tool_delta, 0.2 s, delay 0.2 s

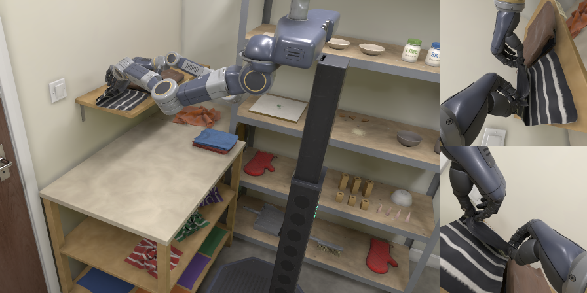R -369 622 1640, -53 82 21, -82 -56 10, 1, tips 15 39 122, 21 56 125, 4 55 125, -13 52 122, -28 53 109. L -413 627 1528, -49 84 26, 1 30 -95, 0, tips 16 -39 124, 22 -55 125, 4 -54 126, -13 -49 122, -28 -51 109. Base. Camera 1837, 4 50 86, 100 -7 0

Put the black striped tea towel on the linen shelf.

R509457496520504506499t501505498i501497498m500499499r500500500l500500500 L538520496490519507499t500490497i499507498m501504498r500500500l500500500 B500500500
